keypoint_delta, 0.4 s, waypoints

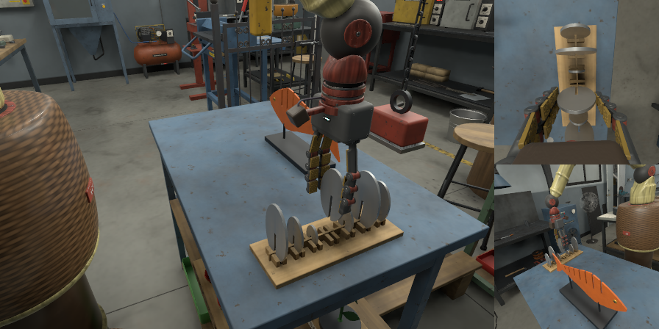R 144 334 474, 0 100 1, 42 0 -91, 67. Base. Camera 459, -2 50 87, 100 3 0

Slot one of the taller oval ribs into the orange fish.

R495438566489500479510500521
